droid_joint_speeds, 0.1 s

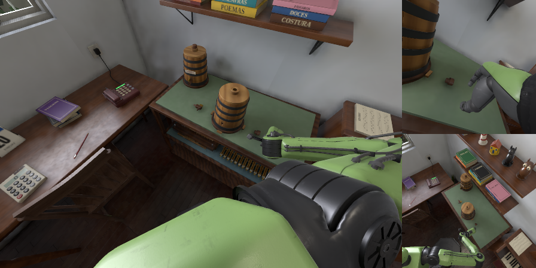R joints -48 76 129 -82 125, 302 -466 890, 14 -17 -98, 42 -88 21, 30, tips 15 16 124, 15 77 126, 7 44 74, -10 40 66. Torso joints 743. Base. Camera 114 -29 1485, 50 -22 -84, -41 -91 0

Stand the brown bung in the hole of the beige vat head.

[0.11, -0.03, -0.33, 0.76, 0.10, 0.69, 0.000, 0.000, 0.000, 0.000, 0.000, 0.000, 0.000, 0.000, 0.000, 0.000, 0.000, 0.000, 0.001, 0.000, 0.000, 0.00]
